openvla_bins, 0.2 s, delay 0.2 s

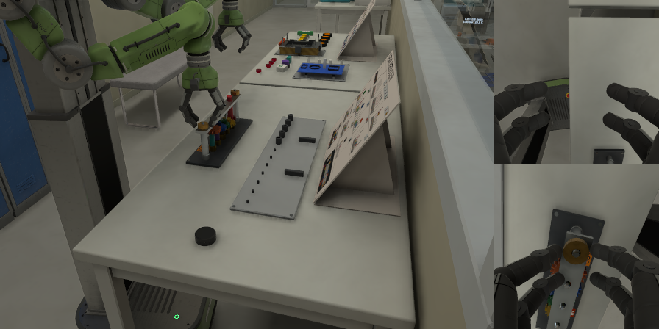R -118 -121 1083, 2 87 49, -100 0 5, 29, tips 18 -23 146, 18 23 146, -18 23 147, -18 -22 147. L -58 -445 1555, 2 87 49, 95 13 -28, 59, tips 18 38 138, 18 -37 138, -18 -38 138, -18 38 138. Base. Camera 544, -3 -87 -49

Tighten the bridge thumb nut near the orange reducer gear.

128 128 129 128 128 127 59 128 128 128 128 128 128 128 128 128 128 128 128 128 128 128 128 128 128 119 128 128 128 128 128 128 128 128 128 128 128 128 128 128 128
